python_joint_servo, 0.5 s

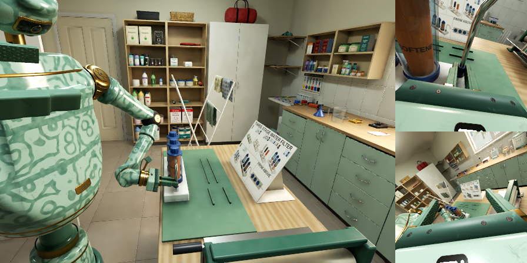R joints 16 61 26 130 -76 68 -18, 357 -247 588, 45 89 -7, 82 -44 -36, 110. L joints 40 47 -118 111 8 -134 1, 328 304 93, 90 36 -24, 37 -93 0, 16. Torso joints 467. Base. Camera 578 -452 608, -19 93 -33, 98 21 2
right.servo_j([0.275, 1.062, 0.456, 2.262, -1.324, 1.182, -0.313])
right.gripper.move(0.110)
left.servo_j([0.696, 0.827, -2.054, 1.937, 0.134, -2.334, 0.014])
left.gripper.move(0.016)
torso.move(0.467)
base.move(0.000, 0.000, 0.000)

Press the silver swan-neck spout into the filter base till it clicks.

right.servo_j([0.274, 1.062, 0.458, 2.262, -1.324, 1.183, -0.313])
left.servo_j([0.713, 0.839, -2.062, 1.966, 0.141, -2.308, -0.008])
left.gripper.move(0.000)
